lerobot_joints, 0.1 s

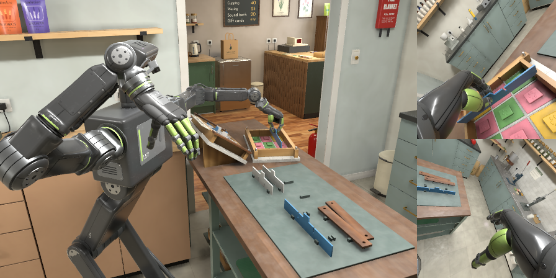R joints 141 69 -88 114 -79 101 -134, 360 -297 397, 0 0 -100, 100 0 0, 96, tips 15 -12 123, 21 106 124, 4 106 125, -13 107 122, -28 104 102. L joints 99 99 -100 76 87 -48 -1, 381 707 103, 4 6 -100, -92 -38 -6, 0, tips 15 -40 124, 24 -54 125, 6 -53 126, -10 -43 56, -22 -42 51. Torso joints 452. Base. Camera 724 -896 687, -39 85 -36, 91 40 -3
{"right_j1.pos": 140.9, "right_j2.pos": 68.8, "right_j3.pos": -87.9, "right_j4.pos": 113.9, "right_j5.pos": -78.9, "right_j6.pos": 101.5, "right_j7.pos": -133.5, "right_grip.pos": 100, "right_thumb_x.pos": 15.0, "right_thumb_y.pos": -12.1, "right_thumb_z.pos": 123.1, "right_index_x.pos": 21.1, "right_index_y.pos": 105.7, "right_index_z.pos": 124.2, "right_middle_x.pos": 4.0, "right_middle_y.pos": 106.3, "right_middle_z.pos": 125.3, "right_ring_x.pos": -12.5, "right_ring_y.pos": 106.7, "right_ring_z.pos": 121.6, "right_little_x.pos": -28.1, "right_little_y.pos": 104.4, "right_little_z.pos": 102.2, "left_j1.pos": 98.5, "left_j2.pos": 99.2, "left_j3.pos": -99.9, "left_j4.pos": 76.2, "left_j5.pos": 86.7, "left_j6.pos": -47.8, "left_j7.pos": -0.6, "left_grip.pos": 0, "left_thumb_x.pos": 14.5, "left_thumb_y.pos": -40.1, "left_thumb_z.pos": 124.2, "left_index_x.pos": 23.6, "left_index_y.pos": -54.1, "left_index_z.pos": 125.0, "left_middle_x.pos": 5.8, "left_middle_y.pos": -53.1, "left_middle_z.pos": 125.9, "left_ring_x.pos": -10.0, "left_ring_y.pos": -42.8, "left_ring_z.pos": 56.2, "left_little_x.pos": -21.8, "left_little_y.pos": -41.6, "left_little_z.pos": 50.6, "t1.pos": 452.4, "forward.pos": 0.0, "left.pos": 0.0, "turn_left.pos": 0.0}

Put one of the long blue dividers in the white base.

{"right_j1.pos": 140.9, "right_j2.pos": 68.8, "right_j3.pos": -87.9, "right_j4.pos": 113.9, "right_j5.pos": -78.9, "right_j6.pos": 101.5, "right_j7.pos": -133.5, "right_grip.pos": 100, "right_thumb_x.pos": 14.9, "right_thumb_y.pos": -12.0, "right_thumb_z.pos": 123.1, "right_index_x.pos": 21.1, "right_index_y.pos": 105.6, "right_index_z.pos": 124.3, "right_middle_x.pos": 3.9, "right_middle_y.pos": 106.3, "right_middle_z.pos": 125.3, "right_ring_x.pos": -12.6, "right_ring_y.pos": 106.7, "right_ring_z.pos": 121.6, "right_little_x.pos": -28.2, "right_little_y.pos": 104.3, "right_little_z.pos": 102.2, "left_j1.pos": 98.4, "left_j2.pos": 99.2, "left_j3.pos": -100.5, "left_j4.pos": 75.3, "left_j5.pos": 88.6, "left_j6.pos": -47.0, "left_j7.pos": -1.7, "left_grip.pos": 0, "left_thumb_x.pos": 14.9, "left_thumb_y.pos": -61.1, "left_thumb_z.pos": 115.3, "left_index_x.pos": 21.3, "left_index_y.pos": -44.0, "left_index_z.pos": 121.1, "left_middle_x.pos": 5.5, "left_middle_y.pos": -42.1, "left_middle_z.pos": 119.8, "left_ring_x.pos": -10.1, "left_ring_y.pos": -43.0, "left_ring_z.pos": 56.1, "left_little_x.pos": -21.5, "left_little_y.pos": -41.6, "left_little_z.pos": 50.5, "t1.pos": 452.4, "forward.pos": 0.0, "left.pos": 0.0, "turn_left.pos": 0.0}
